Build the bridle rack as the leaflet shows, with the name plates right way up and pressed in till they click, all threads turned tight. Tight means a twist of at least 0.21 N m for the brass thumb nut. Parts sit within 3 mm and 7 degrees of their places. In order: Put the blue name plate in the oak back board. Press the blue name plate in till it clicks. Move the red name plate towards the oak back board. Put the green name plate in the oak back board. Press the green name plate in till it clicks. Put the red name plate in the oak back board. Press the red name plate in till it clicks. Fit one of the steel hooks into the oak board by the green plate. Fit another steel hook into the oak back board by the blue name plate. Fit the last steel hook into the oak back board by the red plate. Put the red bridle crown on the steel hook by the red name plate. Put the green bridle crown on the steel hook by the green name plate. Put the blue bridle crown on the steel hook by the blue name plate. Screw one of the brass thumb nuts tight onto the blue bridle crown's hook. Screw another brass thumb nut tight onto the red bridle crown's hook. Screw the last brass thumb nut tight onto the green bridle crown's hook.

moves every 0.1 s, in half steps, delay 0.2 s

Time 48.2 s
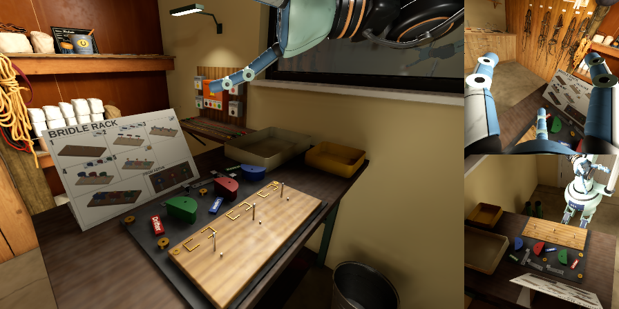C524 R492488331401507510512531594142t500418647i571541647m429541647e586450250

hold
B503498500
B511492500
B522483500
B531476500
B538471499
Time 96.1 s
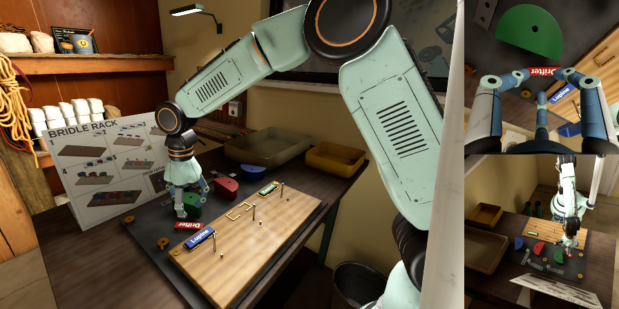C524 R468591369500600500583500444045t500469646i526515646m474515646e539487339

R500546500
R501542498
R500536500
R500522500
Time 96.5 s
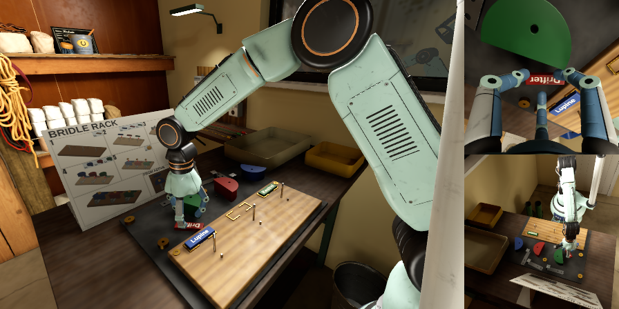C524 R468600369500600500583500444045t500469646i526515646m474515646e536490341

hold
hold
hold
Rt500504500i497498500m503498500
hold
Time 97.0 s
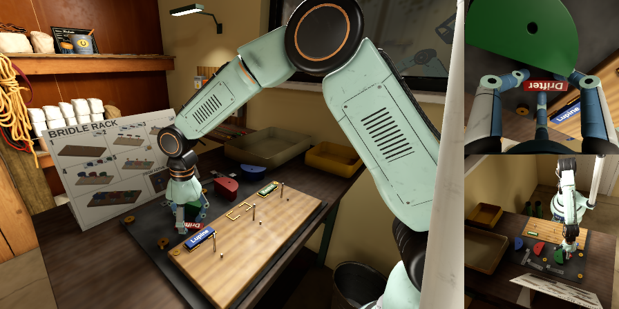C524 R468604369500600500583500444045t500469646i526515646m474515646e534491341

Rt500505500i497498500m503498500
Rt500504500i497498500m503498500
Rt500504500i497498500m504498500
Ri497498500
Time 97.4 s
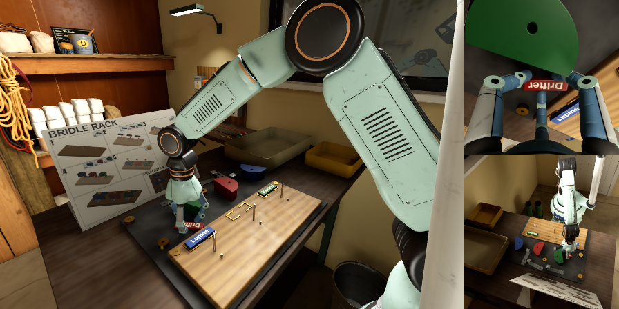C524 R468604369500600500583500444037t500474646i523514646m477514646e534491341

Rt500502499i498499499m502498499
Rt500505498i494497498m506496497
Rt500508497i490495496m510493495
Rt500507497i491496496
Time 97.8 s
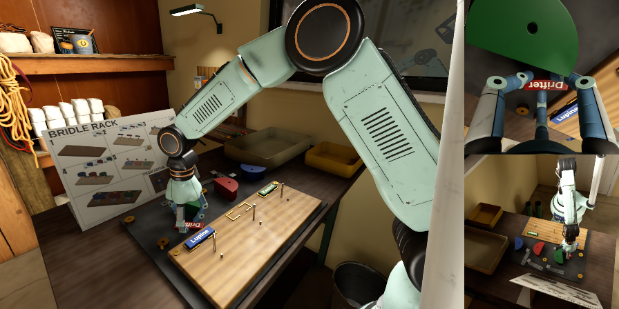C524 R468604369500600500583500444033t500476646i521512646m478513647e534491341

R502486501500502500500t500507497i492497497m511493495
R502460501i493499498m512493495
R512436503503518508500t500506498m512492495
R529420505508544520500i493500498
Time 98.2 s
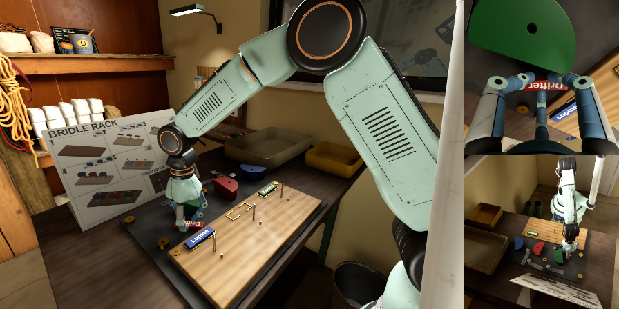C524 R468602369500600500582500443027t500479645i518509644m479513646e534491341

R546428507511566532500m511492496
R556450509511580546500
R559472511505586549500
R563484513497590547500
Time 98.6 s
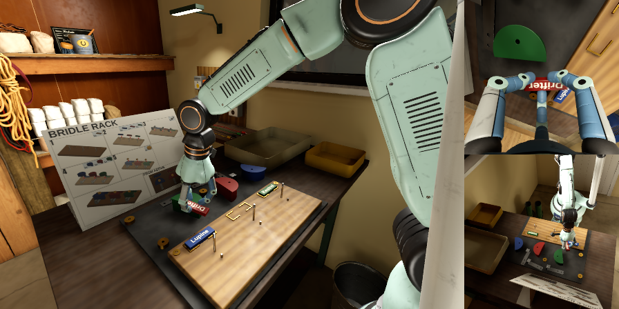C524 R474587371483598510555517418027t500480645i518509645m479513646e550481335

R562496515485594535500i493501498m512491494
R560502514473594518500
R559508515463594502500
R558514517458594491500
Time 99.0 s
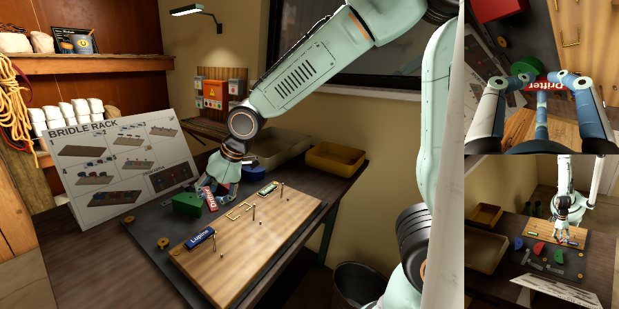C524 R487584374466591523485519403027t500480645i517510645m478513647e569474326

R556518518456594481500i493496497m512493495
R554522517459594475500
R546526516468584475500
R537530511480564481500i494499498
